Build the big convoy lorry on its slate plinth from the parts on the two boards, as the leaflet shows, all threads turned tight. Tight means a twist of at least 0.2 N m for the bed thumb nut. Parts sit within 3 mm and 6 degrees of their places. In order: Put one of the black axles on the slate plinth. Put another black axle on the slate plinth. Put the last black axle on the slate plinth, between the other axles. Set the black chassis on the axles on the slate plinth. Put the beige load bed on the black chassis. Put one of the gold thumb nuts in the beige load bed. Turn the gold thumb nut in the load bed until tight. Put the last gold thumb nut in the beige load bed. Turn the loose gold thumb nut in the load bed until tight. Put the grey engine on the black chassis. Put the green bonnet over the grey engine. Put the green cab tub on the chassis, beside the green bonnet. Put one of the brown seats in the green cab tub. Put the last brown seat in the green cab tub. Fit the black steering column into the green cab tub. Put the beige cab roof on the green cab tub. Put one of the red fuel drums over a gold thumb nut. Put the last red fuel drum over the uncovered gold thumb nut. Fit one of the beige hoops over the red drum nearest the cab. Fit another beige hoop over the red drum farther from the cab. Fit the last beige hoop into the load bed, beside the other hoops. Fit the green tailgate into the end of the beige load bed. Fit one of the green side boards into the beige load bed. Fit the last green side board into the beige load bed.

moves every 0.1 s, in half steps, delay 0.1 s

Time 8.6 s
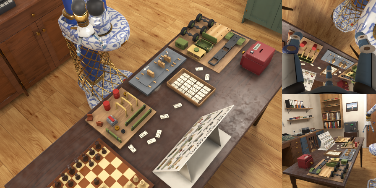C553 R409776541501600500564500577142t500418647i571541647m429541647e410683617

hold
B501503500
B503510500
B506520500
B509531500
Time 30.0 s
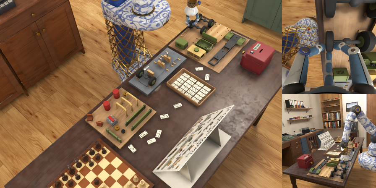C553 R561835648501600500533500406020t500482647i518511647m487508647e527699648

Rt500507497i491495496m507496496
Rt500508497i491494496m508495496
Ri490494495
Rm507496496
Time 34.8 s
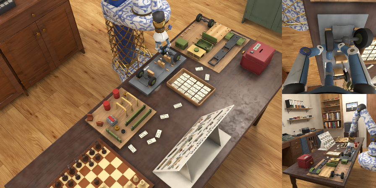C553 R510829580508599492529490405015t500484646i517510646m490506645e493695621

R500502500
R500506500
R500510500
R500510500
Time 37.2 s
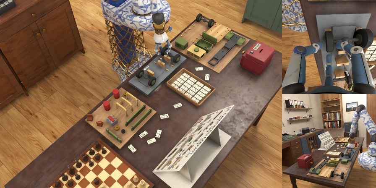C553 R510832580509599491529489405039t500473647i524514647m477514647e493696618

hold
hold
R499474499
R503450503
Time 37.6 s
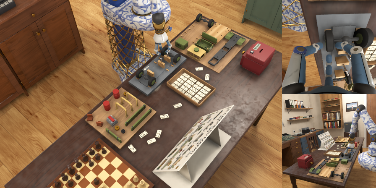C553 R510832580509599491529489405039t500473647i524514647m476513647e493695620

R520436526501500501500
R539440548
R561460575503500503500
R575482595504500504500
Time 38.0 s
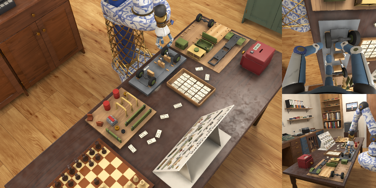C553 R516819587509599491529489405038t500473647i524514647m476513647e494688636

R582494602504498504500
R583496604
R582496605504498501500
R582496605506498503500
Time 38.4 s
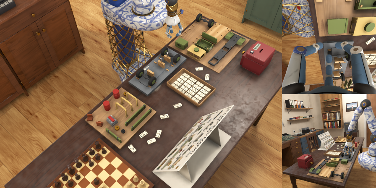C553 R533818609506600493530492405038t500473647i524514647m476513647e499687646

R584496605506498503500
R584498605506498503500
R582498605
R582498605504500501500
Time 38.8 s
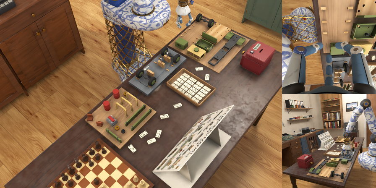C553 R550817631503600496531495405038t500473647i524514647m476513647e506688652

R584500605506498503500
R583506604506498503500
R579526596
R568542585506500500500
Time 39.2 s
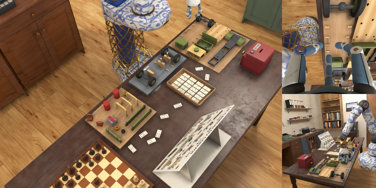C553 R567818653500600498532498405038t500473647i524514647m476513647e518692658

R551546562e565536509
R530540538
R514524517
hold
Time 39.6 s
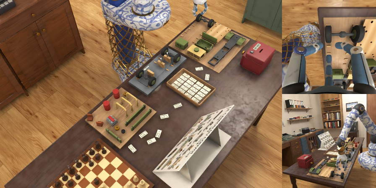C553 R576826665500600500532500405038t500473647i524514647m476513647e528698660

hold
hold
hold
hold
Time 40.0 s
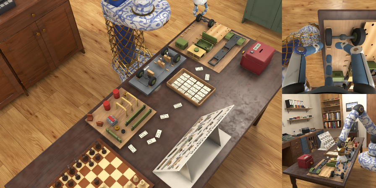C553 R576827665500600500532500405038t500473647i524514647m476513647e528698660

R500500500
hold
hold
hold
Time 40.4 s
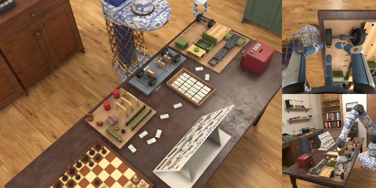C553 R576827665500600500532500405038t500473647i524514647m476513647e528698660

hold
hold
hold
R499518501500498500500
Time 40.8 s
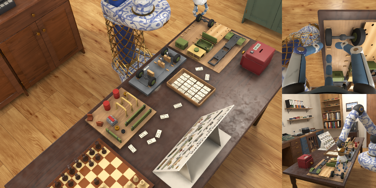C553 R576827665500600500532500405038t500473647i524514647m476513647e528698660

R500536503
R500542503
R500534500
R499520499500500500500
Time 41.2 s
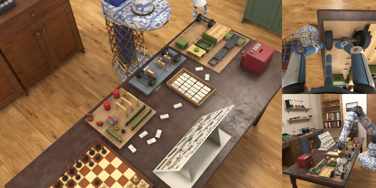C553 R576834665500600500533500405038t500473647i524514647m476513647e534702660

hold
hold
Rt500503500i497498500m503499500
Rt500505500i495497500m504498500
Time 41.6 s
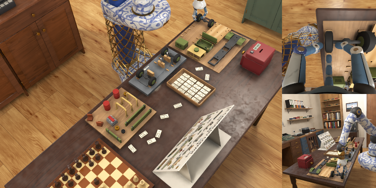C553 R576835665500600500533500405038t500473647i524514647m477513647e534703660

Rt500505500m504498500
Rt500505500i495497500m504497500
Rt500505500i495497500m504497500
Rt500505500i495497500m504497500
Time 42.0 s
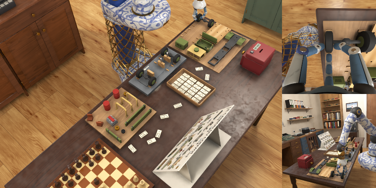C553 R576835665500600500533500405027t500479647i518511647m481511647e534703660

Rt500505500i495497500m505498500
Rt500499500i499499499m505498500
Rm505498500
Rt500499499m505497500
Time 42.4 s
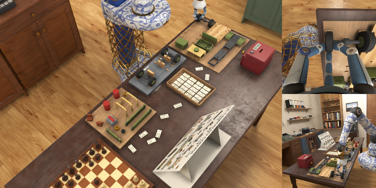C553 R576835665500600500533500405021t500481647i516510648m486508647e534703660

Rt500507498i493495497m504498498
Rt500510497i488493495m508495495
Rt500510496i487493494m508495494
hold
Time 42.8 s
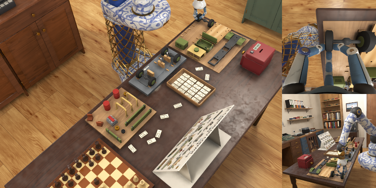C553 R576835665500600500533500405016t500482647i515510647m489506646e534703660

Ri489492494m506497496
Rm506497497
hold
hold
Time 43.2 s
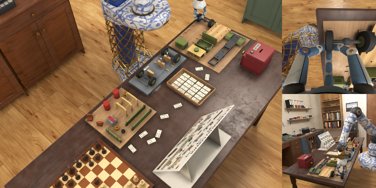C553 R576835665500600500533500405015t500482647i514510647m490506645e534703660

hold
hold
hold
R500474500i490490494m506498497
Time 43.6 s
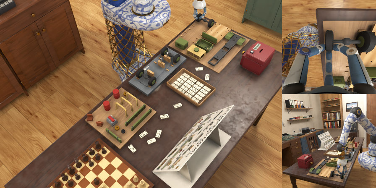C553 R576835665500600500533500405016t500482647i514510647m489506645e534703660

R500444500
R494410494
R486392483
R461408449t500509496i487489492m506496497
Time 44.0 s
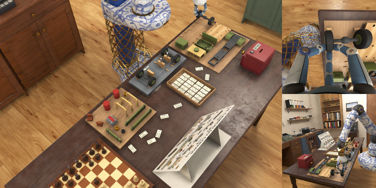C553 R575822664500600500533500406015t500483646i515510647m490507645e522694659

R437442416497500500500t500510496i486488491m507495497
R420468396497500500500t500511495i484487490m508495496
R413480392497500500500
R411486391496500499500
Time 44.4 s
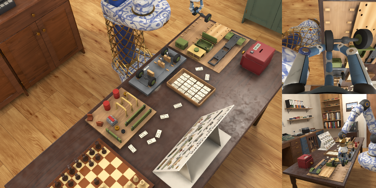C553 R562810647501600499533499406015t500483646i515510647m490506645e505687655

R413490389t500512495i485487490m507496496
R413494389497500500500
R413496389499498499500
R413498389496498499500
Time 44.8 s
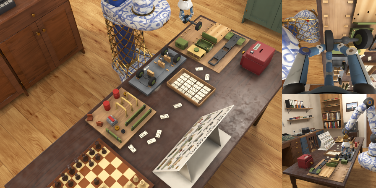C553 R544809624503600498533497406015t500483646i515510647m490506645e494685652

R413500389496500499500
R411500391496500499500
R413500389496500499500
R411500388
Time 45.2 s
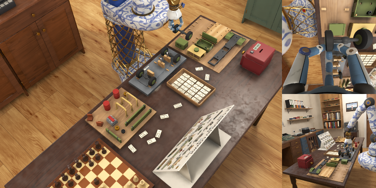C553 R528808604505600497534495406015t500483646i515510647m490506645e492685648

R413502389496500499500
R411510391m506496497
R416526395496500499500
R431560413
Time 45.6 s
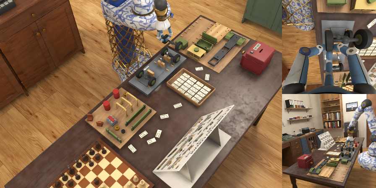C553 R508810578507600495534493406015t500483646i515510647m490506645e493689633

R449586438
R469582466
R484562484i485486490
R496532496
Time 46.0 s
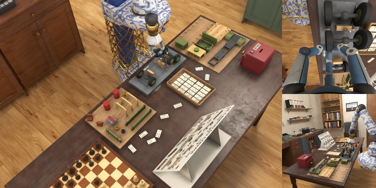C553 R499825567507600495534493406015t500483646i515510647m490506645e494697616

R499512499497500500500
hold
R500498500499500499500
R500498500i485485489m507497497
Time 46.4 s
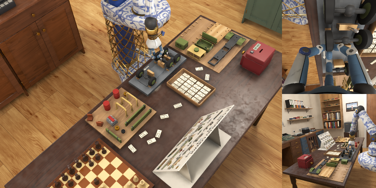C553 R499828566507600494534492406015t500483646i515510647m490506645e494698615

hold
hold
hold
hold
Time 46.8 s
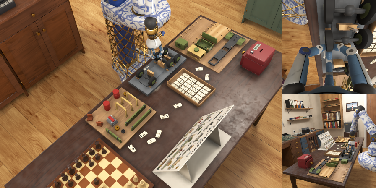C553 R499828566508599494534491406015t500483646i515510647m490506645e494698615

hold
hold
hold
R500500500
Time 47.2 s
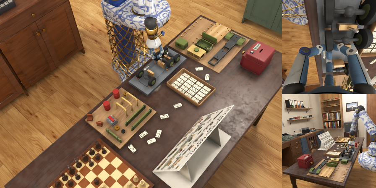C553 R499828566508600494534491406015t500483646i515510647m490506645e494698615

R500502500499502499500
R501504501499504499500
R501504501499504499500
R501504501499504499500
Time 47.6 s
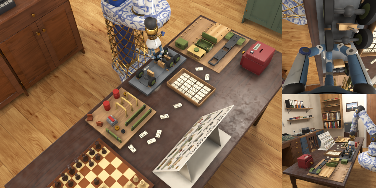C553 R499829566508599493532491406015t500483646i515510647m490506645e494698615

hold
R500502500
R500506500
R500510500
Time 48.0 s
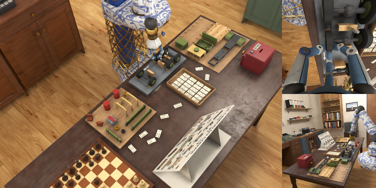C553 R499830567508599492531490405015t500483646i515510647m490506645e493699614

R500510500
R500508500t500512494i484486489m506496497
R500504500
hold
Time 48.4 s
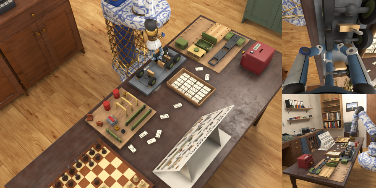C553 R499832567508599492531490405015t500483646i515510647m490506645e493699613

R500498500
hold
hold
R500500500
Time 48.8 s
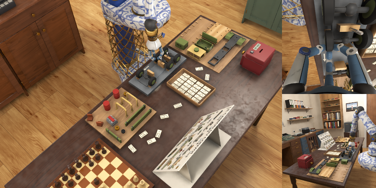C553 R499832567508599492531490405015t500483646i515510647m490506646e493699613

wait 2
Rt500507497i491492494m503498498
Rt500501500i499499500m501500500
Rt500499500i501500500m499500500
Rt500498500i501500500m499501500
Rt500498500i501500500m498501500
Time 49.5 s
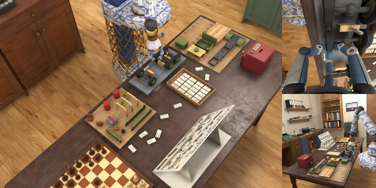C553 R499832567508599492531490405018t500482647i516511648m490507646e493699613

Rt500498499i502501499m497502500
Rt500492500i507503499m490506501
Rt500492500i507503499m489506501
Rt500495501
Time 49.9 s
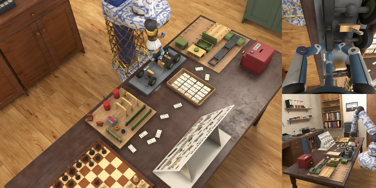C553 R499832567508599492531490405032t500474646i521513647m482511646e493699613

Rt500499500i502500500m495502500
hold
hold
R500476500
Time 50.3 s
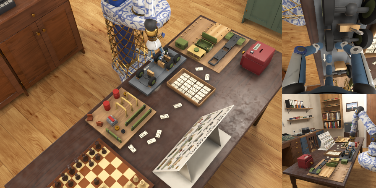C553 R499832567508599492531490405037t500473647i523514647m477513646e493699613

R504450501500502500500t500497500i502501500m497501500
R525428509500512503500t500491500i507504500m492504500
R551424514500526503500t500486500i512507500m488507500
R588444523501542501500t500487500i512507500m488507500
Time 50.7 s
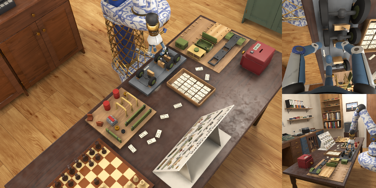C553 R504819568507599491522490403052t500465647i529517647m471517647e496693625

R614474530504554501500
R629494533504562501500
R630500534503564503500
R629500533501562501500
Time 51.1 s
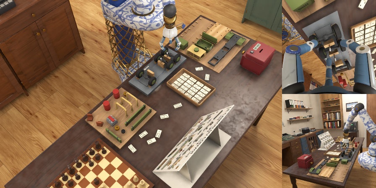C553 R526815574503600492486492401069t500457647i537521647m463521646e507693631

R627500534501562499500
R627500534503564497500
R627500534503564497500
R629500533501562499500
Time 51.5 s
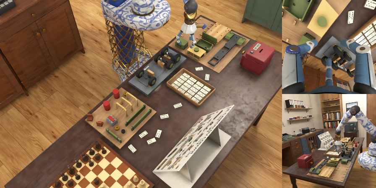C553 R556815582498600494439494421069t500457647i537521647m463521646e527701641

R629500533501562499500
R627502534503562497500
R626502533501562496500
R627500532501564496500
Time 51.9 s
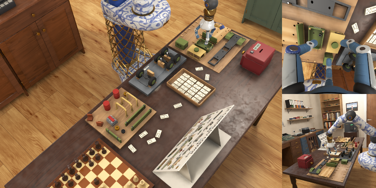C553 R583816590497600497410495456069t500457647i537521647m463521646e542712647

R627502532501564496500
R624516532501566493500
R619534532501566493500
R600560524500554494500
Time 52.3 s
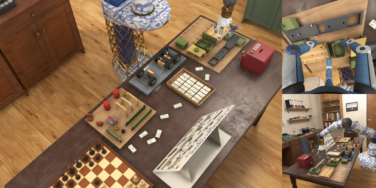C553 R610819598498600499400498501069t500457647i537521647m463521646e554728649

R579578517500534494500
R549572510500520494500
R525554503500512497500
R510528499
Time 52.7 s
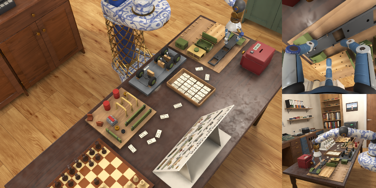C553 R621833601498600500402499520069t500457647i537521647m463521646e560744646

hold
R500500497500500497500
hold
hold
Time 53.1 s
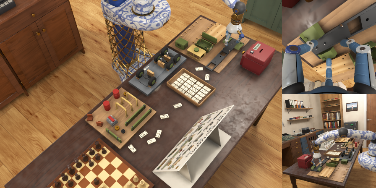C553 R622834601500600500402500520069t500457647i537521647m463521646e560745646

hold
hold
R499482496
R494470489
R482480467
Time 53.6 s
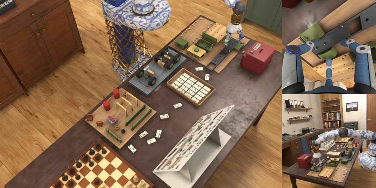C553 R622832600500600500402500520069t500457647i537521647m463521646e560743646

R473502448500498500500
R478520452
R485524470
R493516487
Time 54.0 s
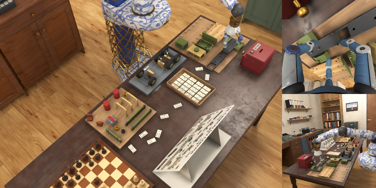C553 R618833591500600500402500519069t500457647i537521647m463521646e559744640

hold
hold
hold
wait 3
R499520501
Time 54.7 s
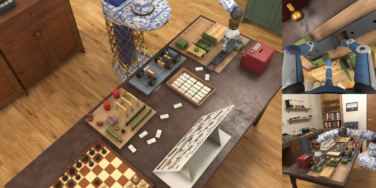C553 R617834590500600500402500519069t500457647i537521647m463521646e559745640

R499540501501500499500
R499548501
R500538500
R500522500
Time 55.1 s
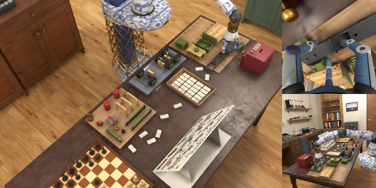C553 R617842590500600500402500519069t500457647i537521647m463521646e560749639

hold
hold
Rt500503500i498499500m502499500
Rt500505500i496498500m504498500
Rt500505500
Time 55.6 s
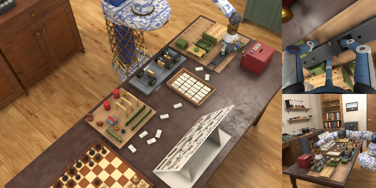C553 R617844590500600500402500519068t500459647i536521647m463521646e560750639

Rt500505500i496497500m504498500
Rt500505500i496497500m504498500
Rt500505500i496497500m504498500
Rt500499500i499500500m504498500
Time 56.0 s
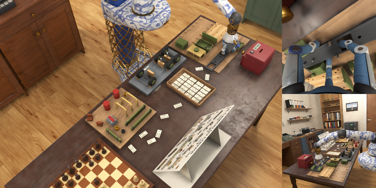C553 R617844590500600500402500519058t500464647i532518647m468519647e560750639

Rt500505498i494497498m506496498
Rt500510497i487493496m512493496
Rt500515496i482490494m516490494
hold
Ri486492495m515489495
Rt500513496i487492495
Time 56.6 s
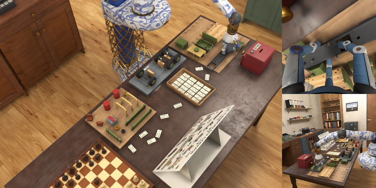C553 R617844590500600501402500519052t500466646i528516646m470518646e560750639

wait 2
R500472500
R497442500
R487408496500498500500
R470394490501488501500m515488494
